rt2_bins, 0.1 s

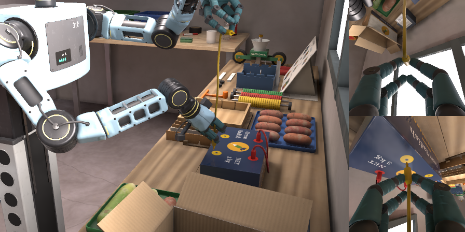R 591 25 174, 43 56 -71, -79 61 0, 7, tips 18 -9 130, 19 14 132, -19 5 130, -19 -5 130. L 616 -4 500, 53 -52 -67, 70 71 0, 8, tips 18 11 131, 19 -13 131, -19 -6 130, -19 6 130. Base. Camera 801 -989 635, -30 88 -37, 95 32 0

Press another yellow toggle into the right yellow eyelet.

0 129 128 127 129 129 128 255 128 128 128 128 128 128 128 128 128 128 128 128 128 128 127 128 128 128 255 128 128 128 128 128 128 128 128 128 128 128 128 128 128 128
